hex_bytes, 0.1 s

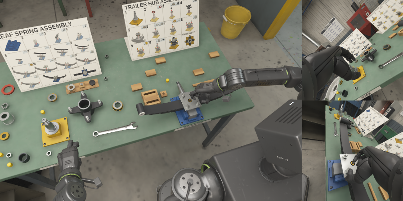R 242 861 476, -9 98 -19, -93 -1 37, 14, tips 14 21 90, 14 58 91, 5 36 62, -8 34 55, -18 33 50. L -239 774 209, -13 91 41, 27 42 -86, 36, tips 12 -15 104, 19 -64 105, 6 -64 105, -8 -34 56, -18 -33 50. Base. Camera 988, 3 88 48, 100 -3 0

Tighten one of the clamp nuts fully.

7EC7F58187DA76F760D508008008008008008008008008008008008008008008008008008008008008008D6800800800800800800800800800800800800800800800800800800
